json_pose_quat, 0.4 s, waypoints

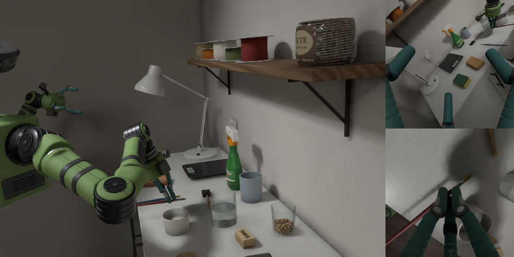R 336 -428 59, 25 -25 -93, 66 -67 36, 8. L 461 121 324, 13 -99 -7, -98 -12 -16, 102. Camera -484 -1079 513, 81 54 -22, 54 -84 -7
{"right": {"position": [0.336, -0.428, 0.059], "rotation": [0.166, 0.910, 0.374, 0.072], "gripper": 0.008}, "left": {"position": [0.461, 0.121, 0.324], "rotation": [0.408, 0.509, -0.525, 0.546], "gripper": 0.102}}

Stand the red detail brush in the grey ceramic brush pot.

{"right": {"position": [0.410, -0.484, 0.167], "rotation": [0.290, 0.841, 0.423, 0.173], "gripper": 0.000}}
